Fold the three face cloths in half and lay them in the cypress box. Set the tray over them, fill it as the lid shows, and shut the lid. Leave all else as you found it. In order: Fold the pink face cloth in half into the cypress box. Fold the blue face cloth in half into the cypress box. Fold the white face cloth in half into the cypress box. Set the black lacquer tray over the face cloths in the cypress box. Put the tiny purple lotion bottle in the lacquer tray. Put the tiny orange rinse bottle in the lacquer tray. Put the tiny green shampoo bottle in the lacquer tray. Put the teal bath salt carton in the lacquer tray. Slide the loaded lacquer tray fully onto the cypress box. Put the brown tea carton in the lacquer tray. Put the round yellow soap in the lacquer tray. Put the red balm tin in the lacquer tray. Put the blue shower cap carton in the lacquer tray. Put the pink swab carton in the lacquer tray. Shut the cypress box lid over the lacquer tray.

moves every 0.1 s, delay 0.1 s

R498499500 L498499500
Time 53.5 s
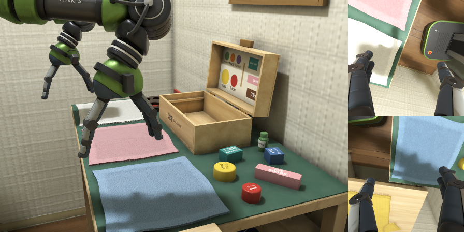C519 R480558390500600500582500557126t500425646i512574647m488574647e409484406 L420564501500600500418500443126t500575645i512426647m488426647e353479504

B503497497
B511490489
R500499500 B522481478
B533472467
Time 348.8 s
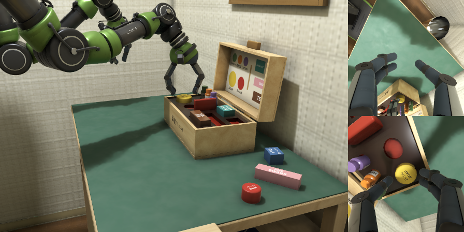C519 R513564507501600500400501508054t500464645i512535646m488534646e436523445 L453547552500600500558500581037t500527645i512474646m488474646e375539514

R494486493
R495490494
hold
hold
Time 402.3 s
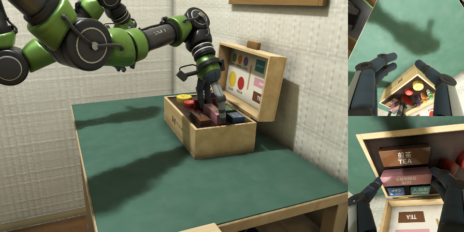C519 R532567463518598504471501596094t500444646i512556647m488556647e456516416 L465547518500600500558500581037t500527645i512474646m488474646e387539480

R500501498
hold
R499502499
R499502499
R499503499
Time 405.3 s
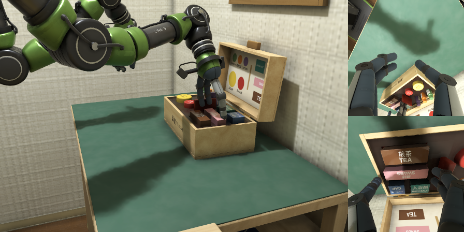C519 R532565463518598505471501596104t500439646i512560647m488560647e456516416 L465547518500600500558500581037t500527645i512474646m488474646e387539480

R498484498500495500500
R498486498
R498490498500497500500
R498493498500498500500
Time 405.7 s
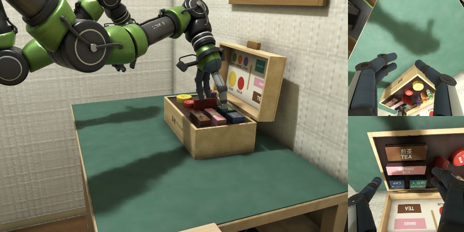C519 R532560463518598505466501594104t500439646i512560647m488560647e455517416 L465547518500600500558500581037t500527645i512474646m488474646e387539480

hold
R499498499
hold
hold
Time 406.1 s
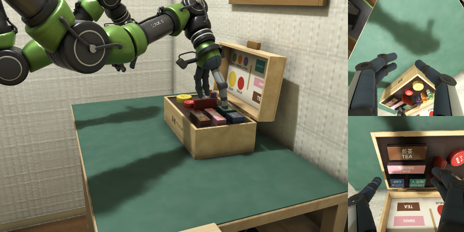C519 R531559463517598506465501594104t500439646i512560647m488560647e455517415 L465547518500600500558500581037t500527645i512474646m488474646e387539480

R499496500500498500500t500508500i500491500m500492500
R499492500499496500500t500512500i500488500m500489500
R498488500499494500500t500512500i500488500m500489500
R498486501499492500500t500512500i500488500m500489500
R497484501499491500500t500512500i500488500m500489500
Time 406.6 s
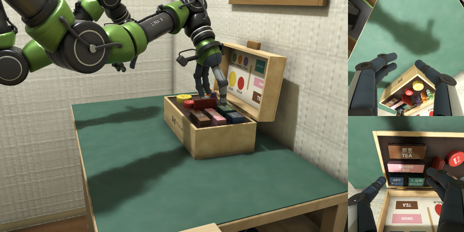C519 R531557463517598506461502592081t500451646i512548646m488549647e455517416 L465547518500600500558500581037t500527645i512474646m488474646e387539480

R497482502498489500500t500512500i500488500m500489500
R497480502498488501500t500512500i500488500m500488500
R497479503498487501500t500505500i500495500m500489500
R498478503498487501500t500505500i500495500m500495500
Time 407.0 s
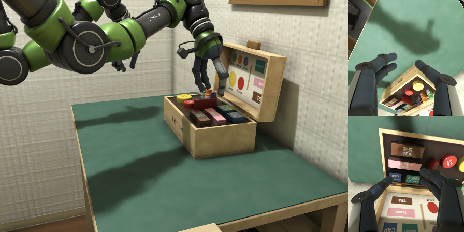C519 R531551464516599506451503587053t500465646i512534647m488536647e454518416 L465547518500600500558500581037t500527645i512474646m488474646e387539480

R498477504498486500500t500501500i500499500m500499500
R497476504497486500500t500505499i500497499m500498499
R497476504497485500500t500502500i500497500m500497500
R498476505497485500500t500503500i500498500m500497500
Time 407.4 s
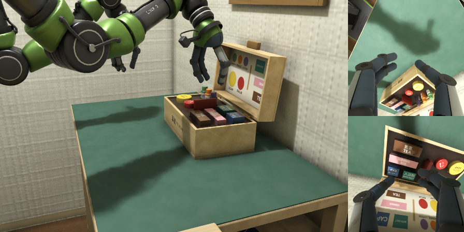C519 R530545465514599505438505579046t500468645i512532646m488532647e454517416 L465547518500600500558500581037t500527645i512474646m488474646e387539480

R499476505497484500500t500500501
R500477506497484499500t500499500
R501477506497484499500t500499500
R502478507497484499500
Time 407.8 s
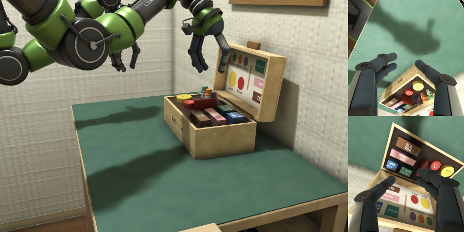C519 R530537467514599504426507567044t500469646i512530646m488530647e454516418 L465547518500600500558500581037t500527645i512474646m488474646e387539480

R503477508498484499500
R505478509498484499500
R506478509498484499500
R507480509497484499500
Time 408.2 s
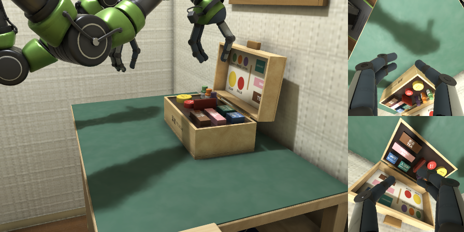C519 R531531470514599504416510553044t500469646i512530646m488530647e455515419 L465547518500600500558500581037t500527645i512474646m488474646e387539480

R507480509497485499500
R507482509497485499500
R507483509498486499500
R507484509498487499500
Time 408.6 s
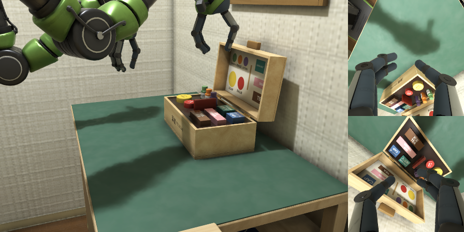C519 R534525473514599503408512538044t500469646i512530646m488530647e457512421 L465547518500600500558500581037t500527645i512474646m488474646e387539480

R508485509498488499500
R508486508498489499500
R507488507499490499500
R506489506499491500500
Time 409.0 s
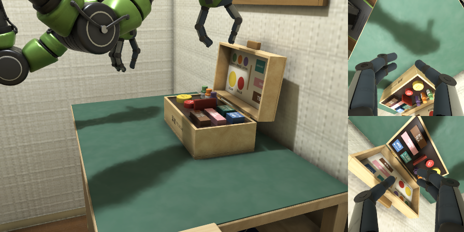C519 R536521476515599502404513526044t500469646i512530646m488530647e459509423 L465547518500600500558500581037t500527645i512474646m488474646e387539480

R505491505499493500500
hold
hold
hold
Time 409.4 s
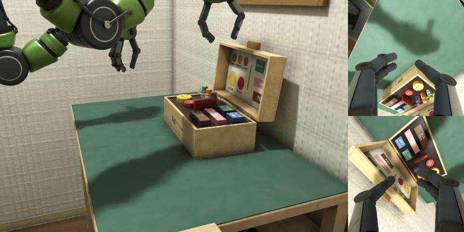C519 R538519478514599502403514519044t500469646i512530646m488530647e460507424 L465547518500600500558500581037t500527645i512474646m488474646e387539480

hold
R501499501500498499500t500496500i500504500m500505500
R503499503500497499500t500488500i500512500m500513500
R505499505500495499500t500485500i500515500m500515500
R506499507500494500500
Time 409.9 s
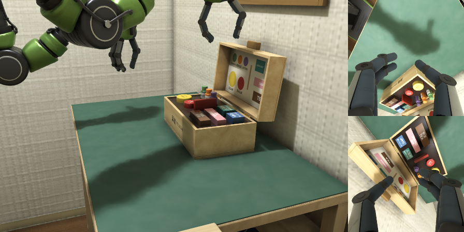C519 R539518479515599502402514517058t500462646i512537647m488537647e461507425 L465547518500600500558500581037t500527645i512474646m488474646e387539480

R508500508500493500500i500506500
R509500509500493499500
R510500509499492499500
R511500510499492499500m500501500
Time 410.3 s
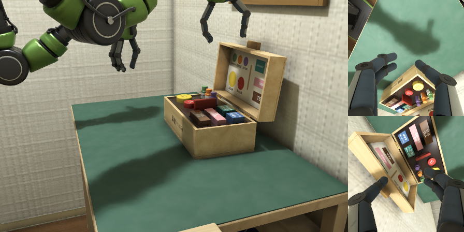C519 R541519481515599503402515510074t500453646i512545647m488545647e462505425 L465547518500600500558500581037t500527645i512474646m488474646e387539480

R512499510500491499500
R512500510500490499500
R513501510500490498500
R513501510499490498500
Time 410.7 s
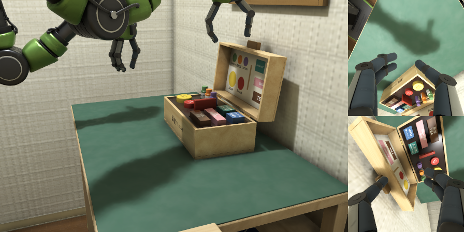C519 R545519485515599504401515500075t500453646i512545647m488545647e464502426 L465547518500600500558500581037t500527645i512474646m488474646e387539480

R514501509499490498500
R514501508499490499500
R514501507500490499500
R514501506500491499500
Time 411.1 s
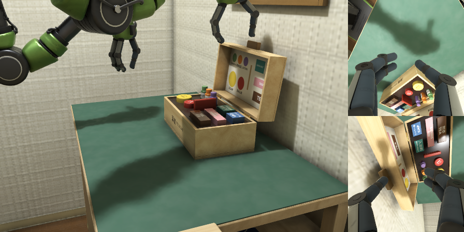C519 R550519488516599504402517489075t500453646i512545647m488545647e466500427 L465547518500600500558500581037t500527645i512474646m488474646e387539480

R513502505499491499500
R511503505499492500500
R510503505499492500500
R509503504499493500500
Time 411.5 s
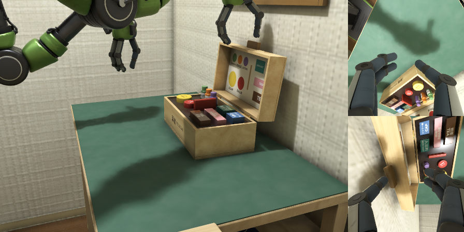C519 R554520490516599504404517480075t500453646i512545647m488545647e468497427 L465547518500600500558500581037t500527645i512474646m488474646e387539480

R508503503499494499500
R507502502500495499500
hold
R502500499500498500500
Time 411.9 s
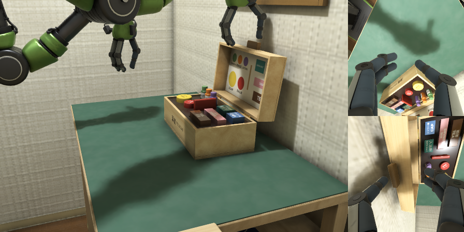C519 R556521492517599505405517474075t500453646i512545647m488545647e470495427 L465547518500600500558500581037t500527645i512474646m488474646e387539480

hold
hold
hold
R500501499
R500503499
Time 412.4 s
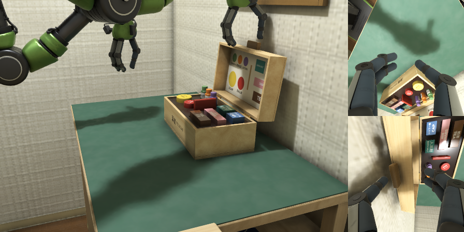C519 R557522492516599505405517472075t500453646i512545647m488545647e470494427 L465547518500600500558500581037t500527645i512474646m488474646e387539480

R500506499
R499508499
R499510499
R499510499
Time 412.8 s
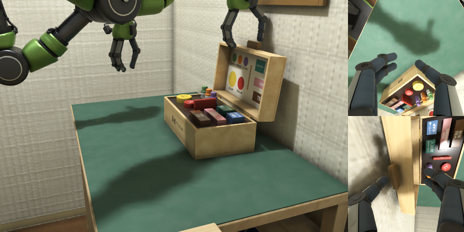C519 R557524492516599505405517472075t500453646i512545647m488545647e470495427 L465547518500600500558500581037t500527645i512474646m488474646e387539480

R500509499
R500508499
hold
hold
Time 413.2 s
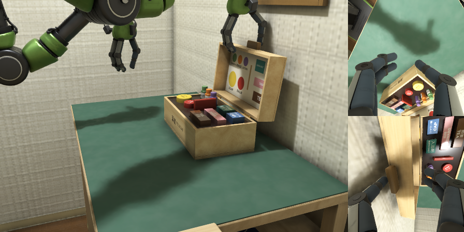C519 R557527492516599505405517472075t500453646i512545647m488545647e470495427 L465547518500600500558500581037t500527645i512474646m488474646e387539480

hold
hold
R497499498
R495497497
R492496497500500501500
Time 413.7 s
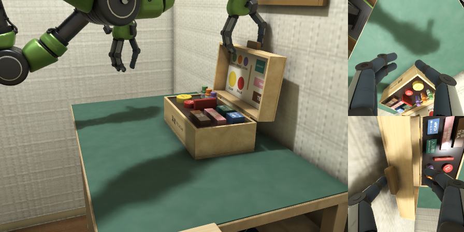C519 R557527492516599505405517472075t500453646i512545647m488545647e470496427 L465547518500600500558500581037t500527645i512474646m488474646e387539480

R491495496500500502500
R489495496499500503500
R488494495t500501500
R487494495499500503500
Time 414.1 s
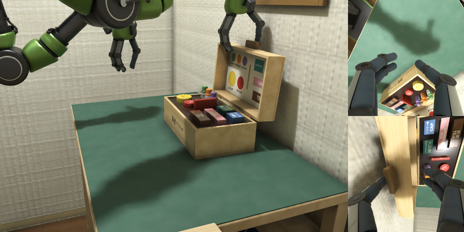C519 R554526491514599504405515472076t500452646i512545647m488545647e469497426 L465547518500600500558500581037t500527645i512474646m488474646e387539480

R487494495t500502500
R487494495499500503500
R488495496499500503500
R489495496499500503500
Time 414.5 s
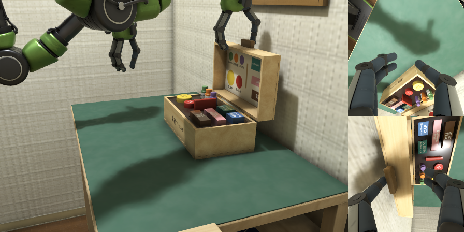C519 R551524490511599503405512472075t500453646i512545647m488545647e468498426 L465547518500600500558500581037t500527645i512474646m488474646e387539480

R490496496
R491496496500500502500
R492497497t500502500
hold
